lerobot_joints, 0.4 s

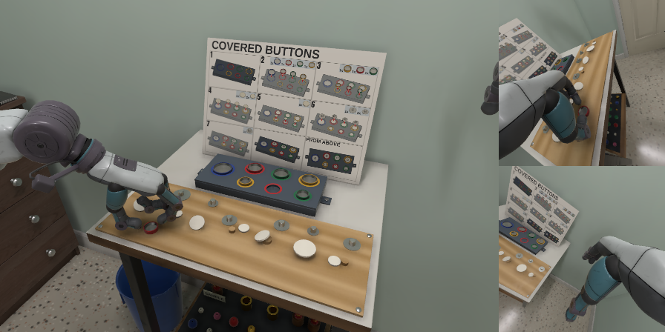R joints 32 119 22 112 -77 62 -146, 663 -413 325, 0 0 -100, 100 0 0, 119, tips 21 -14 152, 30 130 154, 6 130 155. L joints 116 56 -81 118 82 -53 4, 688 99 12, 3 -5 -100, -54 84 -5, 15, tips 24 -33 133, 26 -83 135, 8 -55 93. Torso joints 276. Camera 283 -259 486, 78 28 -55, 33 -94 -1
{"right_j1.pos": 32.3, "right_j2.pos": 118.8, "right_j3.pos": 22.3, "right_j4.pos": 111.5, "right_j5.pos": -76.5, "right_j6.pos": 62.2, "right_j7.pos": -146.2, "right_grip.pos": 100, "right_thumb_x.pos": 21.3, "right_thumb_y.pos": -13.5, "right_thumb_z.pos": 151.9, "right_index_x.pos": 30.0, "right_index_y.pos": 129.6, "right_index_z.pos": 153.6, "right_middle_x.pos": 5.7, "right_middle_y.pos": 130.2, "right_middle_z.pos": 154.5, "left_j1.pos": 116.2, "left_j2.pos": 55.9, "left_j3.pos": -81.5, "left_j4.pos": 117.5, "left_j5.pos": 82.4, "left_j6.pos": -52.6, "left_j7.pos": 4.4, "left_grip.pos": 13, "left_thumb_x.pos": 24.2, "left_thumb_y.pos": -33.2, "left_thumb_z.pos": 133.4, "left_index_x.pos": 25.8, "left_index_y.pos": -82.9, "left_index_z.pos": 134.9, "left_middle_x.pos": 8.0, "left_middle_y.pos": -54.7, "left_middle_z.pos": 93.2, "t1.pos": 276.1}

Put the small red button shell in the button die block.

{"right_j1.pos": 32.3, "right_j2.pos": 118.8, "right_j3.pos": 22.3, "right_j4.pos": 111.5, "right_j5.pos": -76.5, "right_j6.pos": 62.2, "right_j7.pos": -146.2, "right_grip.pos": 100, "right_thumb_x.pos": 21.2, "right_thumb_y.pos": -13.5, "right_thumb_z.pos": 151.9, "right_index_x.pos": 30.0, "right_index_y.pos": 129.5, "right_index_z.pos": 153.6, "right_middle_x.pos": 5.7, "right_middle_y.pos": 130.2, "right_middle_z.pos": 154.5, "left_j1.pos": 115.7, "left_j2.pos": 55.9, "left_j3.pos": -81.6, "left_j4.pos": 117.5, "left_j5.pos": 81.9, "left_j6.pos": -52.2, "left_j7.pos": 4.4, "left_grip.pos": 8, "left_thumb_x.pos": 24.2, "left_thumb_y.pos": -36.4, "left_thumb_z.pos": 133.5, "left_index_x.pos": 26.3, "left_index_y.pos": -75.9, "left_index_z.pos": 135.6, "left_middle_x.pos": 8.0, "left_middle_y.pos": -54.9, "left_middle_z.pos": 93.2, "t1.pos": 276.1}
